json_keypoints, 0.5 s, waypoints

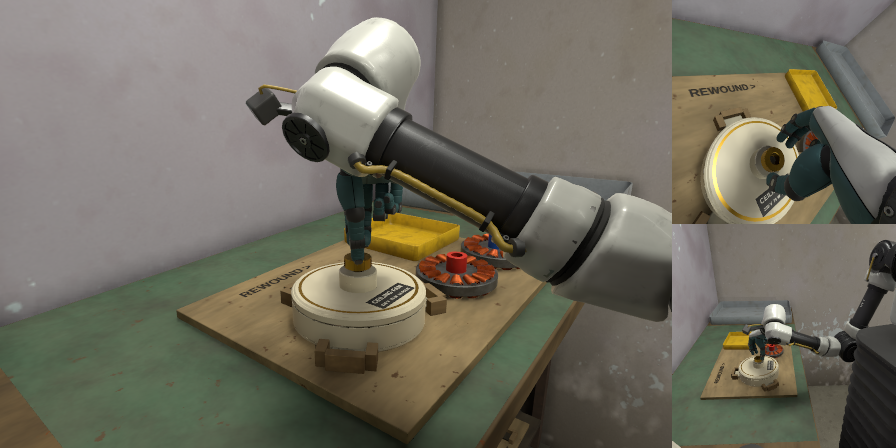R 430 -346 118, 0 0 -100, 36 -93 0, 42, tips 15 18 124, 24 76 125, 6 76 125, -10 40 66, -21 39 60. Base. Camera 231 122 295, 42 -86 -29, -90 -43 -3
{"arm": {"points": [429.6, -346.2, 238.0, 418.4, -317.2, 118.0, 441.0, -375.5, 118.1], "thumb": [14.8, 18.1, 124.5], "index": [23.9, 75.6, 125.3], "middle": [6.0, 75.6, 125.3], "ring": [-10.4, 39.7, 65.8], "little": [-21.5, 39.4, 59.6]}, "base": [0.0, 0.0, 0.000]}

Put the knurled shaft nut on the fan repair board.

{"arm": {"points": [429.0, -346.0, 222.6, 418.1, -317.7, 102.5, 440.2, -374.5, 102.6], "thumb": [14.8, 21.0, 124.5], "index": [23.9, 73.1, 125.3], "middle": [6.0, 73.1, 125.3], "ring": [-10.4, 39.7, 65.9], "little": [-20.9, 39.6, 60.0]}, "base": [0.1, -0.1, 0.000]}
